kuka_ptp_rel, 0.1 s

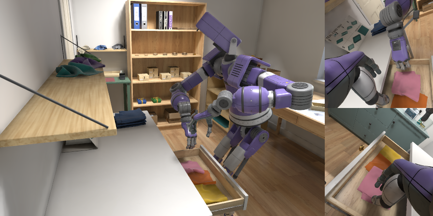R joints 75 16 -86 100 59 -59 -11, 341 112 807, 0 -10 -99, -4 99 -10, 21, tips 15 29 124, 21 64 126, 4 65 125, -13 64 122. L joints -46 84 57 131 -89 46 161, 354 269 963, 0 0 -100, -64 76 0, 55, tips 15 -12 125, 21 -82 125, 4 -82 125, -13 -82 122. Torso joints 455. Base. Camera 821 1222 1460, -25 -91 -33, -97 26 2

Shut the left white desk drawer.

R: PTP_REL {A1 0.00, A2 -0.05, A3 -0.02, A4 0.02, A5 -0.07, A6 -0.04, A7 0.08}
R: GRIP(20.7)
L: PTP_REL {A1 0.00, A2 -0.12, A3 0.01, A4 0.01, A5 0.07, A6 0.03, A7 -0.14}
L: GRIP(54.7)
SET_base({forward -1.8, left -13.6, turn_left -0.06})
